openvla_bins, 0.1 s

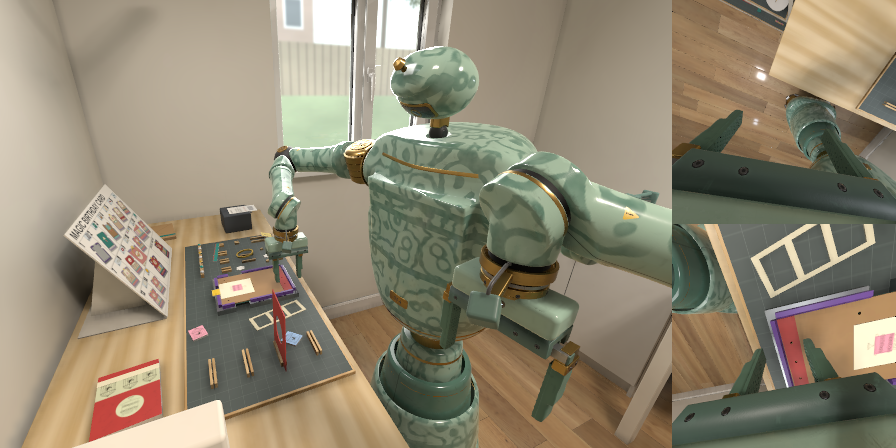R -139 149 940, -1 92 38, -92 14 -37, 53. L 183 171 384, 0 92 39, -55 -33 76, 110. Base. Camera 555, 1 -92 -39

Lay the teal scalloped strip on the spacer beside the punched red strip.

120 120 132 128 130 129 124 128 128 128 128 128 128 255 128 128 128
